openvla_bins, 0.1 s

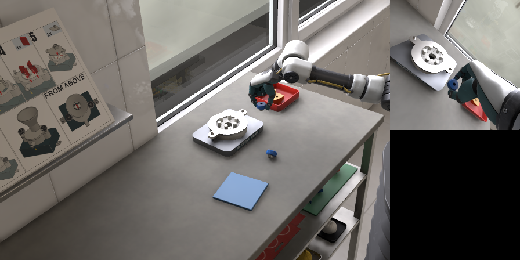R 218 -83 1634, 7 82 57, -82 -27 50, 15, tips 15 26 124, 15 67 125, 6 45 63, -10 43 56, -22 41 51. Base. Camera 972, -8 -81 -57

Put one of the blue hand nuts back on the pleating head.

116 126 131 128 120 122 1 128 130 127 128 127 127 128 128 128 128 128 128 128 128 128 128 128 128
